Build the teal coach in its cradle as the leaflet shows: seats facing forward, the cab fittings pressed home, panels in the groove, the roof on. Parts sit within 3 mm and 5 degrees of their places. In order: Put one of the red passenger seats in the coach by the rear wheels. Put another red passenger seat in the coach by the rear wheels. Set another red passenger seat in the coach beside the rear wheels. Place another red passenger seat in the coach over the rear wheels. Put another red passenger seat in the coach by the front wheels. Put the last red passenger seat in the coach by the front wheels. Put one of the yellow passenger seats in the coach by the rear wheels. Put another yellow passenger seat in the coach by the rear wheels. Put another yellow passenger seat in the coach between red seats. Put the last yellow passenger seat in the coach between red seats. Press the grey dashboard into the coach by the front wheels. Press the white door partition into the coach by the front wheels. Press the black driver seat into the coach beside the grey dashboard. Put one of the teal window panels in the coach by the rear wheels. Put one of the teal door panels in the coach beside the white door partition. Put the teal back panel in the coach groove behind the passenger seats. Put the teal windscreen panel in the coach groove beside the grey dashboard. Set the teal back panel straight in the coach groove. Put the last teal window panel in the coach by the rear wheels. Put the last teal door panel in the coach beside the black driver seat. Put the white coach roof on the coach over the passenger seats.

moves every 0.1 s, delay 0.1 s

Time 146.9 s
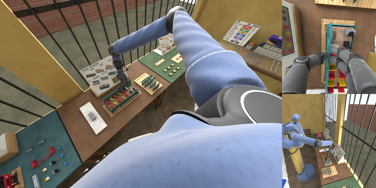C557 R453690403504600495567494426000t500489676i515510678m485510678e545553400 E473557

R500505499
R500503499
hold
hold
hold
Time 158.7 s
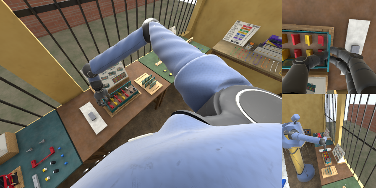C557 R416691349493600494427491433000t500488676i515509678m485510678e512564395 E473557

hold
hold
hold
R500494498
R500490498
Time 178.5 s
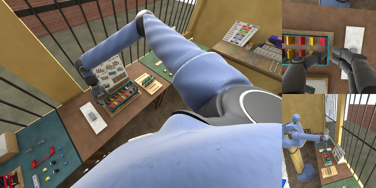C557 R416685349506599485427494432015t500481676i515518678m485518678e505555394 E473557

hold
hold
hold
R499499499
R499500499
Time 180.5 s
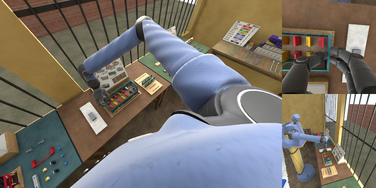C557 R415692349504599486427494432000t500489676i515510678m485510678e504560393 E473557

R499496499504500503500
R499497500504500503500
R499498499502500502500e502496501
Re502498501
hold
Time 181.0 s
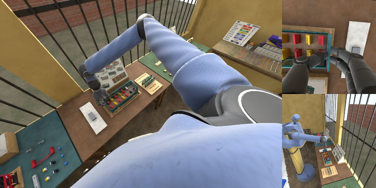C557 R415690349499600491428494431000t500489676i515510678m485510678e505558394 E473557

hold
hold
R500499500500500501500
R500499501500501502500
R501500500
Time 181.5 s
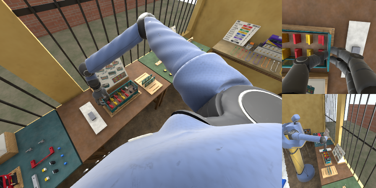C557 R415689350498600491427493432000t500489676i515510678m485510678e506557394 E473557

R501500498501500501500
R501501497502500502500
R501501497
R501501497502500502500
R501501497
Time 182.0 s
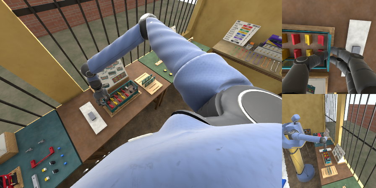C557 R415690349495600493427492432000t500489676i515510678m485510678e508558394 E473557

R501500497501500501500
hold
hold
R500505499t500508497i500494498m500493498
R500510499t500503499i500498499m500498499
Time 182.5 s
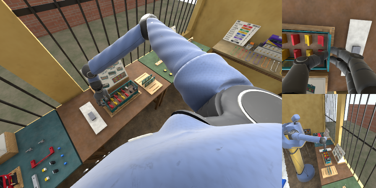C557 R416691349494600495427492432000t500489676i515510678m485510678e509559395 E473557

R500507499t500499500i500501500m500501500
Rt500498500i500502500m500502500
Rt500497500i500503500m500503500
Rt500496500i500504500m500504500
R499499498t500495500i500505500m500505500
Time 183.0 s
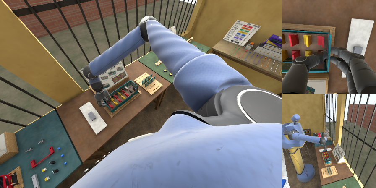C557 R416694349494600494427492432005t500486676i515513678m485513678e509561394 E473557

hold
hold
hold
R500496499t500499500i500501500m500501500
R501485500500499500500
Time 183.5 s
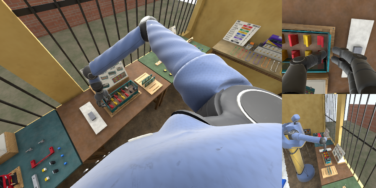C557 R416694349494600494427492432014t500481677i515517678m485517678e509561394 E473557

R504474503500497500500
R518475515501491500500e520477506
R532483528500485499500e533478509
R540491537500482499500e543482510
R544497540500480499500e546487508
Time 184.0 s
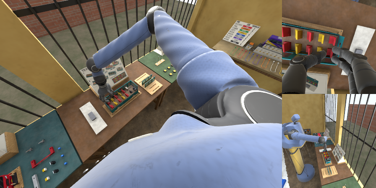C557 R426684358495600494440492421015t500481677i515518678m485518678e519551397 E473557

R544497541500480500500e546485506
R543500538500481499500e542488504
R543499539500481499500e540488502
R544500538500481499500e538491500
R543497541501481500500e537488499
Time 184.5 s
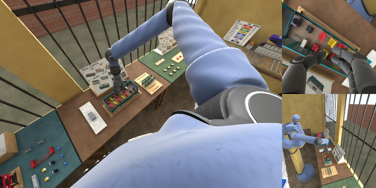C557 R450684381498600493474492404015t500481677i515518678m485518678e543544400 E473557

R544499540501480499500e534491498
R543498540501480499500e533490498
R543500538500481499500e532495497
R543499540501481500500e537504496
R545502539501480499500e535509496
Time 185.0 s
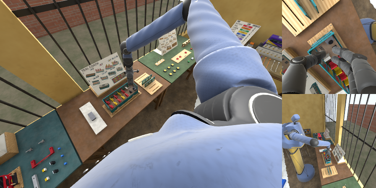C557 R475684404500600493511493401015t500481677i515518678m485518678e562537398 E473557

R543503539501481499500e529507495
R542508538501481500500e526513495
R542513538501481500500e525516495
R541515539501481500500e521520496
R541520536501480499500e517521497
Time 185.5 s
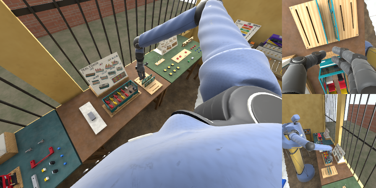C557 R499688426502600494547494412015t500481677i515518678m485518678e580541395 E473557

R537518534501482500500
R529519525501485500500
R517514516502489500500e502513500
R508509506e500512501
Re499507501
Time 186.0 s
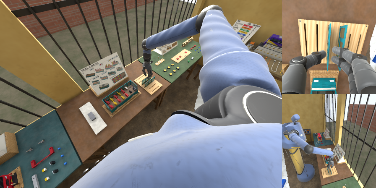C557 R515700440504600495569494428015t500481677i515518678m485518678e586551394 E473557

hold
hold
R499505498t500504500i500496500m500496500
R499512498t500505500i500495500m500495500
R499515498500501500500t500505500i500495500m500495500
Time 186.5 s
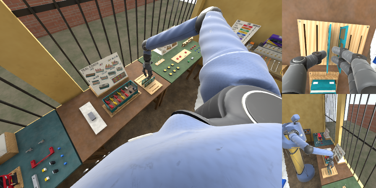C557 R515702440504600496569494428011t500483677i515516678m485516678e586552394 E473557

R499513499t500505500i500495500m500495500
R500506498t500505500i500495500m500495500
R500500498t500505500i500495500m500495500
Rt500502499i500498499m500498499
R500496498t500506496i500495497m500495497
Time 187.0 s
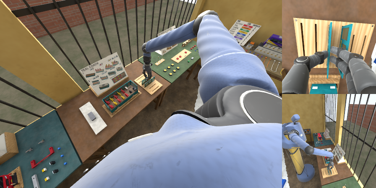C557 R515707440504600496568494427001t500488677i515511679m485511679e584555394 E473557

R500485498t500510495i500492496m500492496
R499472499t500511495i500492496m500491496
R499462499
R499456498i500492497
R497453494e505476497
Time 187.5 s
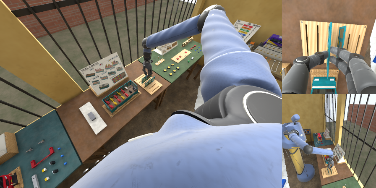C557 R515694440504600496568495427000t500489676i515510678m485510678e588550393 E473557

R491454488
R480459476
R471465466
R466472459
R463476456e484490505
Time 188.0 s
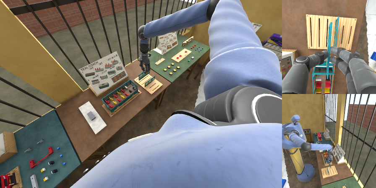C557 R507671431503600497568495427000t500489676i515510678m485510678e591536391 E473557

R462484455e478494507
R461491453e476497507
R462498452e474502507
R461498453e470504508
R461498453e469504508
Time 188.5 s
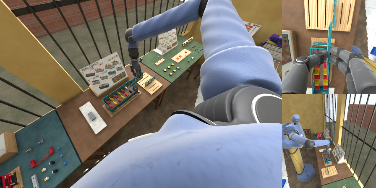C557 R484666404504600497568495427000t500489676i515510678m485510678e579534395 E473557

R461499452e466505507
R460499452e463505506
R460498452e460505505
R461498452e459505504
R461499453e458505503
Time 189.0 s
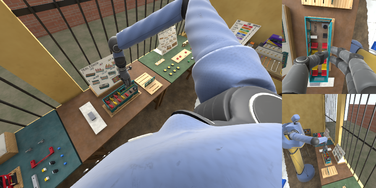C557 R463666378504600496568494427000t500489676i515510678m485510678e558535399 E473557

R461499453e455506501
R462502454e455507500
R470513464500500501500
R481525476
R491532488
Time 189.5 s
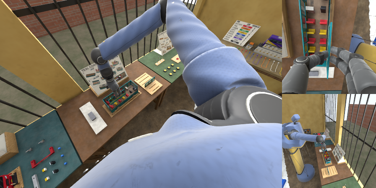C557 R444671357504600496568495427000t500489676i515510678m485510678e532540399 E473557

R498532496
R501530498
R500525499
R499513498
hold
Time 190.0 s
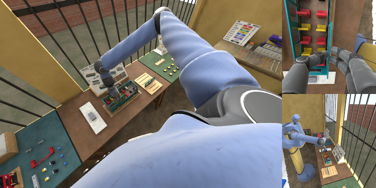C557 R443687354504600496568494427000t500489676i515510678m485510678e527553398 E473557

R500499499
Re501499500
hold
hold
R495499497
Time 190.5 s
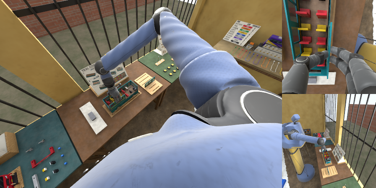C557 R443688355503600496568495427000t500489676i515510678m485510678e527553399 E473557

R492500496499500499500
R494501496
R498502497500499499500
R500504498
R500506499
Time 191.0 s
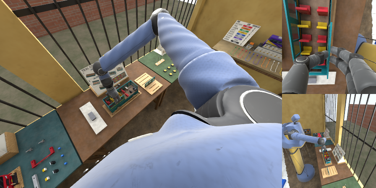C557 R441689354505600495569493428000t500489676i515510678m485510678e524554398 E473557

hold
hold
hold
hold
R499502498
R500505499t500508497i500494498m500494498
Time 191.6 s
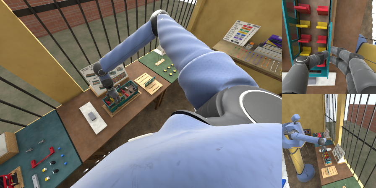C557 R441691354505600495569493428000t500489676i515510678m485510678e524556398 E473557

R500506499t500503499i500498499m500498499
R499505499t500499500i500501500m500501500
R499503498t500498500i500502500m500502500
R500500498t500497500i500503500m500503500
Rt500496500i500504500m500504500
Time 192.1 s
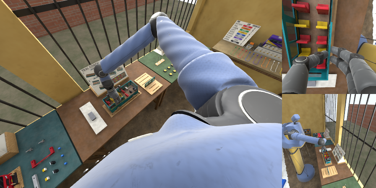C557 R441694354505600495569493428003t500487676i515512678m485512678e523558398 E473557

Rt500495500i500505500m500505500
hold
R500497498
R501486499t500499500
R503476502t500499500m500501500
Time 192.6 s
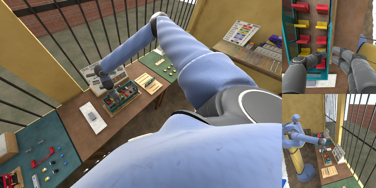C557 R441693354505600495569493428013t500481676i515517678m485517678e523558398 E473557

R515475514e523479504
R529481526
R538490534
R541497538
R541499538e549493501
